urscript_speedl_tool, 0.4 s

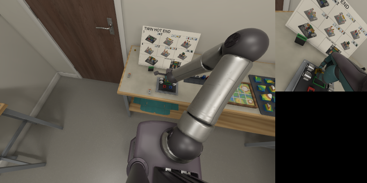R 226 750 511, 2 100 5, 25 -5 97, 4, tips 14 33 125, 16 60 127, 7 44 74, -9 41 66, -21 40 60. Base. Camera 791, 0 88 47, 100 0 0

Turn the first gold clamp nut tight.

speedl(in_tool([0.000, 0.000, 0.000, 0.00, 0.00, 0.00]), a=5)
rq_move(227)
set_thumb([-0.018, -0.017, 0.002])
set_index([0.012, 0.018, 0.003])
set_middle([0.000, 0.000, 0.000])
set_ring([0.000, 0.000, 0.000])
set_little([0.000, 0.000, 0.000])
set_base([0.000, 0.000, 0.000])
